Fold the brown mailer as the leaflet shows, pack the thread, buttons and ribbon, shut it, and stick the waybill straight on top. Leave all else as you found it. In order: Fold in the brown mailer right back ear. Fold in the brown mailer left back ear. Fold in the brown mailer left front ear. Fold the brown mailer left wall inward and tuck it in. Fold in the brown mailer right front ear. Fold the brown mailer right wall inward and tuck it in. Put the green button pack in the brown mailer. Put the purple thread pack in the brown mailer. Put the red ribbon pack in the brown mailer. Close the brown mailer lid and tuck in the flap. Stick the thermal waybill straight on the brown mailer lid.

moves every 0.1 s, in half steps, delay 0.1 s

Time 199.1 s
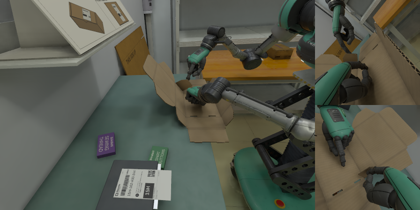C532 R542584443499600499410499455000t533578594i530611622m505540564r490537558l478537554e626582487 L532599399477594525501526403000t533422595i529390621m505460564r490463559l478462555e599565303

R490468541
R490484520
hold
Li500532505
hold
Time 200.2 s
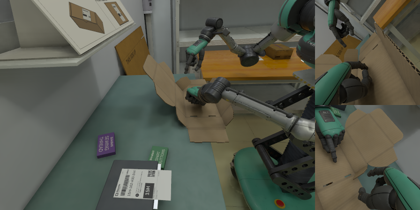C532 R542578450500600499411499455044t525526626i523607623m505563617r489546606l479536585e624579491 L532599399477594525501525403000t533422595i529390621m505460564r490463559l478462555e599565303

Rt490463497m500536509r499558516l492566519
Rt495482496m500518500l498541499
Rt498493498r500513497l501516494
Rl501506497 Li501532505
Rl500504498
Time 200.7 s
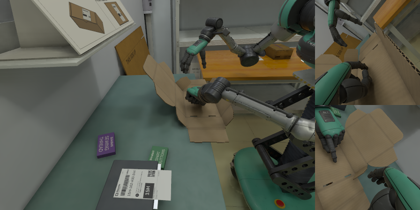C532 R541578450500600499411499455096t515488623i521606624m504606626r488606621l473600605e624579491 L532599399477594525501525403000t533422595i529390621m505460564r490463559l478462555e599565303

R496502501500498500500t500503501i500492502m500498500r500496500l500497502
R496498499502490501500t500508502i500486502m500492500r500490500l500490505
R495492496501480502500t500511501i500485501m500489500r500487500l500491504
R492488491501468502500t499512501i500489500m500489500r500487500l500492503
R487488488503458505500t499510500i500490500m500489500r500487500l500490502e478490498
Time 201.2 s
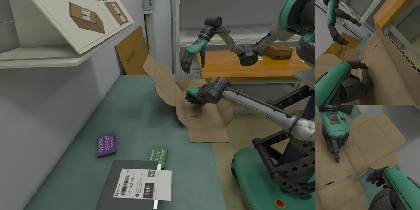C532 R541576449498600500418498443078t515499625i521589626m504595626r488593621l472592608e622577491 L532599399477594525501526403000t533422595i529390621m505460564r490463559l478462555e599565303

R485492485503452505500t500510500i500488500m500488500r500487500l500486501
R484496483503452505500t500510500i500489500m500488500r500488500
R483498480503452505500t500509500i500495500m500488500r500495500l500497500
R483500480503454505500t500509500i500497500m500495500r500495500l500499500 Li500531505
R483502480503454505500t500502500
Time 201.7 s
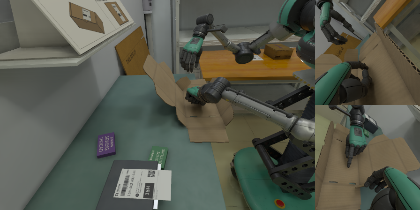C532 R538575444492600501452497412048t515514625i521576626m504578626r488578621l472579610e615573490 L532599399477594525501526403000t533422595i529390621m505460564r490463559l478462555e599565303

R483504480503452505500t501507499i500494499m500497499
R483502480503452505500t500501500i500499500m500497500
R482502482503454505500t500506499i500498500m500498500
R482502482503454505500t500501500i500503500
R484502483503454505500i500502500
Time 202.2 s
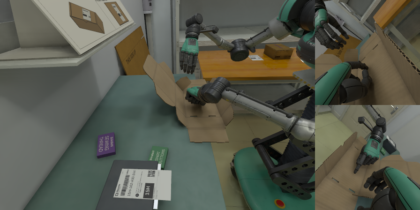C532 R534575439487599499495499400040t515519624i521573625m504576625r488576621l472578609e605567487 L532599398477594524501525403000t533422595i529390621m505460564r490463559l478462555e599565303

R485514485501462502500t500499500
R486530492501474502500t500501500i500499500r500499500l500499500 Li499531505
R485546496502486501500t500505500i500497500m500498500
R485552500t500502500i500498500r500498500l500498500
R489544501t500504500i500495500m500495500r500495500l500496500
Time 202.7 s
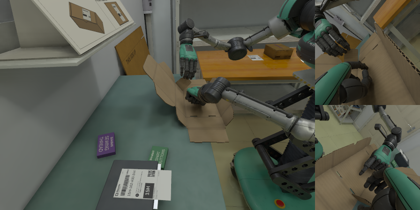C532 R531583437486599498517500401036t515522624i521573625m504574625r488575621l472577609e602566484 L532599398477594525501525403000t533422595i529390621m505460564r490463559l478462555e599565303

R493530502t500504500i500495500m500495500l500496500
R494516500i500495500m500495500r500496500l500495500
Rt500504500i500495500m500495500r500496500l500495500
Rt499504500i500495500m500495500r500496500l500495500
Rt499504500i500495500m500495500r500496500l500495500
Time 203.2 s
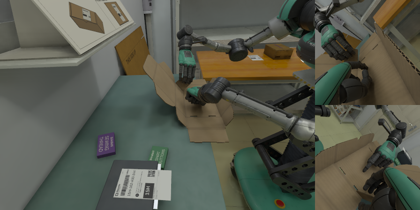C532 R530587437485599498517500401023t515527624i521565625m504566625r488567621l472569609e603567483 L532599398477594525501525403000t533422595i529390621m505460564r490463559l478462555e599565303

Rt500504500i500495500m500495500r500496500l500494500
Rt500504500i500495500m499495500r500496500l500494500
Rt500504500i500495500m499495500r500496500l501494500
Rt500504500i500495500m500495500r500496500l501494500 Li500531506
Rt500504500i500494500m500494500r500496500l500494500
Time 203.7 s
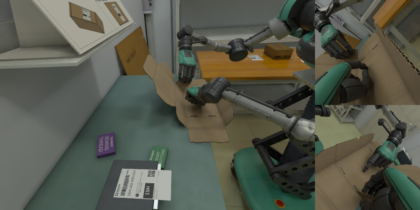C532 R530587437485599498517500401011t515533624i521558626m504559626r488562621l472561609e603567483 L532599398477594525501525403000t533422595i529390621m505460564r490463559l478462555e599565303

Rt500504500i500494500m500494500r500496500l500494500
Rt500505500i500494500m500494500r500496500l500495500
Rt500505500m500498500r500496500
Rt501510497i499494498m500497498r500492500l500495500
Rt503524490i499488494m501493496r500491500 Li500532505
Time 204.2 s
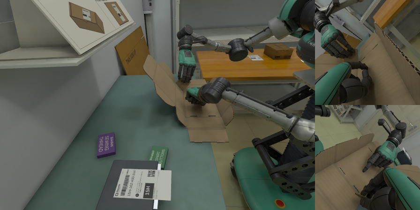C532 R530587437485599498517500401001t515537625i521552626m504554626r488554622l472552610e603567483 L532599398477594524501525403000t533422595i529389621m505460564r490463559l478462555e599565303

Rt505535481i498481490m501489494r500491498
R498504501t505535481i498481490m501489494r501493497
Rt505535481i497479490m501488494r501492496 Li500533505
hold
hold
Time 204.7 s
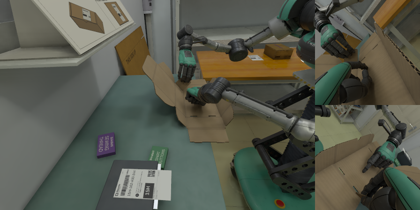C532 R530587436485599497517500402000t515539624i521551626m505552625r487552622l472549610e603567483 L532599398477594524501525403000t533422595i529389621m505460564r490463559l478462555e599565303

R499506502499506502500 Li500533505
R506508500500510508500
R511512497500518515500
R517516492500526521500
R520520489500532521500
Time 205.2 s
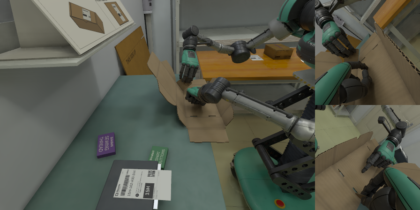C532 R533587435474596499506500400000t514539624i521550625m505552625r486553622l472549610e611573486 L532599398477594525501525403000t533422595i529389621m505460564r490463559l478462555e599565303

R518522489501536519500
R514522487501536517500i498481490r503491496e556536502
R510524486502536515500e550534494
R508524486502538513500
R506526485503540511500t507535481i498482491m500489495r501491495l501498499
